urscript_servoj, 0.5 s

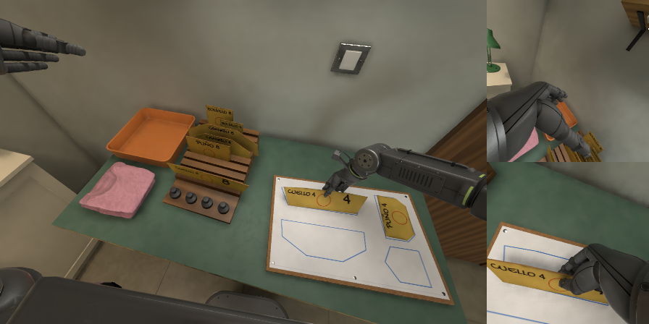R joints 73 49 -102 84 89 -55 60, 498 -220 877, -50 42 -76, 75 -23 -62, 0, tips 12 31 104, 22 42 105, 6 45 106, -9 36 47, -18 35 43. L joints 56 111 -17 143 76 -66 139, 402 325 1349, 77 -45 -46, -45 -89 11, 81, tips 13 10 103, 18 -89 104, 3 -89 105, -11 -90 102, -24 -88 86. Torso joints 808. Base. Camera 127 11 1472, 61 9 -79, 15 -99 0
servoj([1.2807, 0.8509, -1.7800, 1.4616, 1.5620, -0.9655, 1.0486]) # right
rq_move(255) # right
set_thumb([0.012, 0.031, 0.104]) # right
set_index([0.022, 0.042, 0.105]) # right
set_middle([0.006, 0.045, 0.106]) # right
set_ring([-0.009, 0.036, 0.047]) # right
set_little([-0.018, 0.035, 0.043]) # right
servoj([0.9750, 1.9427, -0.2996, 2.5005, 1.3275, -1.1571, 2.4331]) # left
rq_move(0) # left
set_thumb([0.013, 0.010, 0.103]) # left
set_index([0.018, -0.089, 0.104]) # left
set_middle([0.003, -0.089, 0.105]) # left
set_ring([-0.011, -0.090, 0.102]) # left
set_little([-0.024, -0.088, 0.086]) # left
set_torso([0.808])
set_base([0.000, 0.000, 0.0000])

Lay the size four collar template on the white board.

rq_move(204) # right
set_thumb([0.012, 0.024, 0.104]) # right
set_index([0.022, 0.054, 0.105]) # right
set_middle([0.006, 0.053, 0.106]) # right
set_ring([-0.009, 0.035, 0.052]) # right
set_little([-0.018, 0.034, 0.045]) # right
set_base([0.000, 0.000, 0.0003])
